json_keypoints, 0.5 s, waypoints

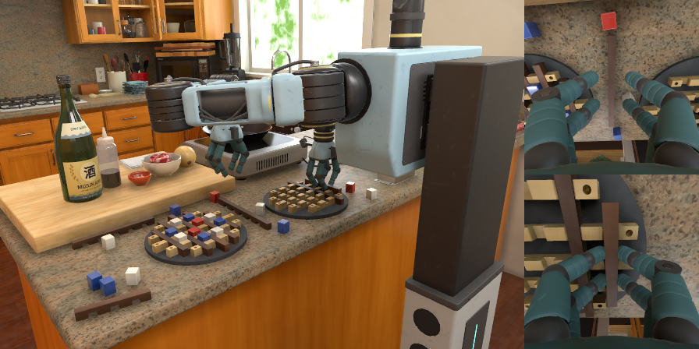R 359 -111 39, -1 0 -100, 3 -100 0, 8, tips 19 -12 130, 19 12 130, -19 12 130, -19 -12 130. L 470 155 120, 0 0 -100, -4 -100 0, 28, tips 19 22 131, 19 -22 131, -19 -22 131, -19 22 131. Base. Camera -426 784 469, 73 -61 -32, -65 -76 -2
{"right": {"points": [359.9, -110.6, 158.8, 358.9, -96.7, 38.8, 359.6, -124.6, 38.8], "thumb": [18.6, -12.3, 130.0], "index": [18.6, 11.9, 130.4], "middle": [-18.6, 12.3, 129.9], "ring": [-18.6, -12.1, 130.0]}, "left": {"points": [470.4, 155.0, 239.9, 469.4, 131.2, 119.8, 471.6, 179.1, 119.9], "thumb": [18.6, 22.1, 131.1], "index": [18.6, -22.1, 131.3], "middle": [-18.6, -22.1, 131.1], "ring": [-18.6, 21.8, 131.4]}, "base": [0.0, 0.0, 0.000]}

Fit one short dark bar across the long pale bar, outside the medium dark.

{"right": {"points": [359.5, -110.0, 147.4, 358.7, -100.0, 27.4, 359.2, -120.0, 27.4], "thumb": [18.6, 1.6, 124.0], "index": [18.6, -11.1, 117.4], "middle": [-18.6, -7.3, 120.7], "ring": [-18.6, 7.7, 120.7]}, "left": {"points": [470.3, 154.8, 239.9, 469.3, 131.0, 119.9, 471.4, 178.9, 120.0], "thumb": [18.6, 21.4, 130.9], "index": [18.6, -22.0, 131.3], "middle": [-18.6, -22.4, 130.7], "ring": [-18.6, 21.7, 131.5]}, "base": [0.1, 0.2, 0.000]}
